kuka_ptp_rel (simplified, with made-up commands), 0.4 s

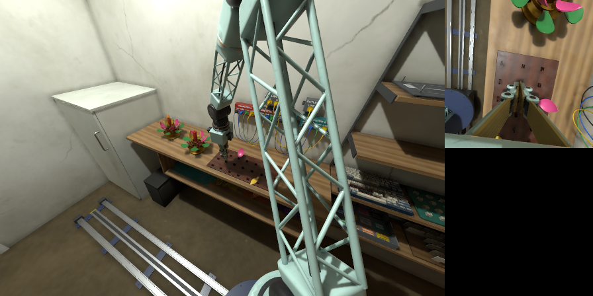R joints 3 33 117 -20 24 -26, 739 -80 77, 13 -15 -98, 64 -74 19, 2. Torso joints 18. Base. Head -20 37. Camera 62 181 682, 75 -27 -60, -34 -94 0

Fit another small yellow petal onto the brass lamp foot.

PTP_REL {A1 -0.07, A2 -1.51, A3 -0.68, A4 1.46, A5 2.07, A6 -1.55}
GRIP(0.0)
